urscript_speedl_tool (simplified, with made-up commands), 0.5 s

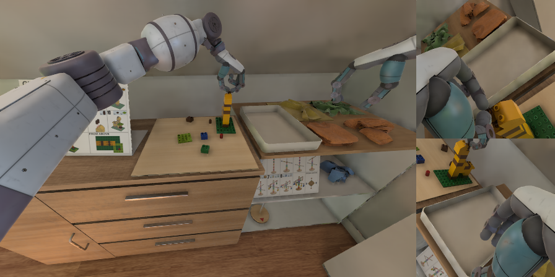R 443 159 415, 0 100 0, -54 0 84, 45, tips 21 25 153, 30 90 154, 6 90 154. L 102 209 650, -5 100 2, -100 -5 1, 0, tips 24 -44 134, 28 -67 135, 8 -56 79. Base. Camera 1250, 0 59 81, 100 0 0

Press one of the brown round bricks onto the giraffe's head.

right: speedl(in_tool([0.000, 0.000, 0.000, 0.00, 0.00, 0.00]), a=5)
right: rq_move(158)
right: set_thumb([0.000, 0.000, 0.000])
right: set_index([0.000, 0.000, 0.000])
right: set_middle([0.000, 0.000, 0.000])
left: speedl(in_tool([-0.002, 0.001, -0.004, 0.00, 0.00, 0.00]), a=5)
left: rq_move(255)
left: set_thumb([0.001, -0.001, -0.002])
left: set_index([0.000, 0.000, 0.000])
left: set_middle([0.000, 0.000, 0.000])
set_base([0.000, 0.000, 0.000])
